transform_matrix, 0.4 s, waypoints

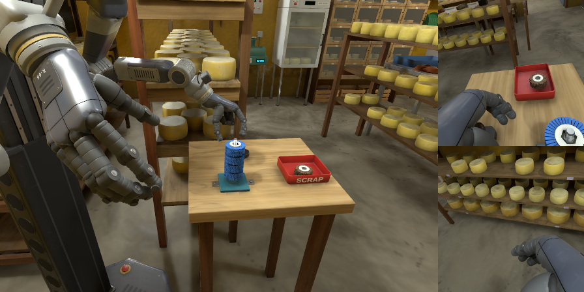R 408 -174 333, 50 47 -73, 46 -85 -24, 96, tips 15 -12 123, 21 106 124, 4 106 125, -13 107 122, -28 104 102. L 384 284 137, 31 -28 -91, -70 -72 -2, 64, tips 15 -7 124, 24 -86 125, 7 -86 125, -10 -41 64, -22 -40 57. Base. Camera 573 -403 485, -28 83 -48, 95 33 2
right matrix: 0.731 0.463 0.501 0.408 0.218 -0.854 0.471 -0.174 0.647 -0.235 -0.726 0.333; gripper: 0.096; thumb: 0.015 -0.012 0.123; index: 0.021 0.106 0.124; middle: 0.004 0.106 0.125; ring: -0.013 0.107 0.122; little: -0.028 0.104 0.102
left matrix: 0.646 -0.697 0.311 0.384 -0.638 -0.717 -0.282 0.284 0.419 -0.016 -0.908 0.137; gripper: 0.064; thumb: 0.015 -0.007 0.124; index: 0.024 -0.086 0.125; middle: 0.007 -0.086 0.125; ring: -0.010 -0.041 0.064; little: -0.022 -0.040 0.057
base: 0.000 0.000 0.000

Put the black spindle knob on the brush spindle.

right matrix: 0.730 0.463 0.502 0.408 0.219 -0.855 0.471 -0.174 0.647 -0.234 -0.726 0.333
left matrix: 0.505 -0.861 0.069 0.396 -0.857 -0.509 -0.081 0.378 0.105 -0.018 -0.994 0.084; ring: -0.010 -0.040 0.066; little: -0.021 -0.040 0.059
